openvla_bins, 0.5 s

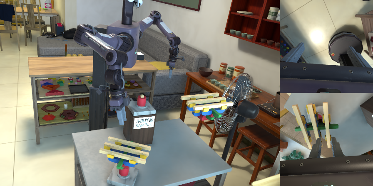R -78 123 1100, 14 93 35, 25 -37 89, 25. L 256 -157 2068, -10 91 41, -14 39 -91, 110. Base. Camera 854, 10 -91 -41

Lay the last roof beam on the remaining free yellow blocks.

128 131 130 128 128 128 57 128 128 127 128 128 128 255 128 128 128
